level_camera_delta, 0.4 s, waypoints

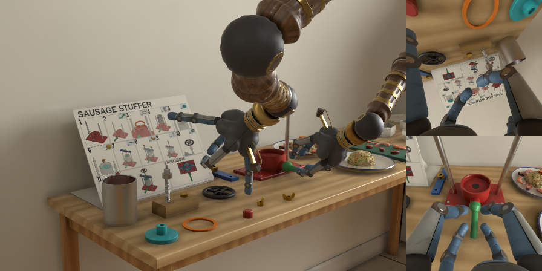R 323 524 1818, -57 55 61, 78 59 20, 50, tips 0 -33 179, 33 0 179, 0 36 180, -35 0 179. L 11 424 1505, -63 63 46, -33 33 -89, 19, tips 0 20 162, 146 0 158, 0 -19 162, -146 0 158. Base. Camera 591, 0 24 97, 100 0 0

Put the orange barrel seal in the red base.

R510467490490500491498t500500500i499499500m499498499r502500499 L500500500500500500501t500500500i500500500m500500500r500500500 B500500500
